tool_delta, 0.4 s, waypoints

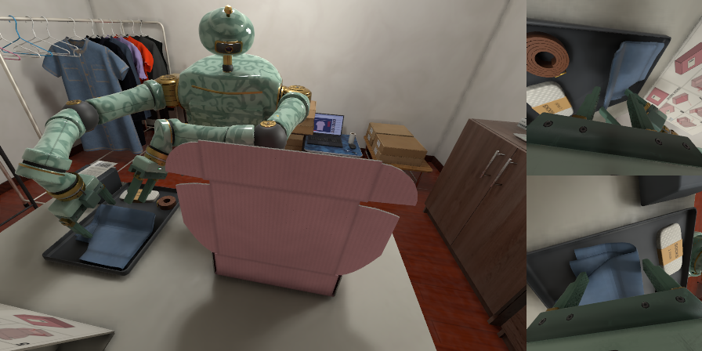R -441 471 493, 6 96 29, 18 -30 94, 96. L -346 432 532, -43 78 -46, -15 -56 -81, 48. Base. Camera 1266, 2 54 84, 100 -4 0

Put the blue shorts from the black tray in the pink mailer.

R501497508494500500495 L500501502500500500500 B500500500
